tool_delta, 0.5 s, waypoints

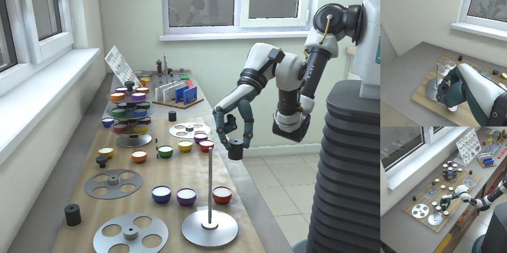R 98 304 674, 10 87 -49, -98 0 -21, 15, tips 15 25 124, 16 65 125, 6 45 64, -10 43 56, -22 42 51. Base. Camera 504, 0 36 93, 100 1 0

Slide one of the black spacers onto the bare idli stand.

R500500500500500500485t501507499i501494499m500500500r500500500l500500500 B503511542
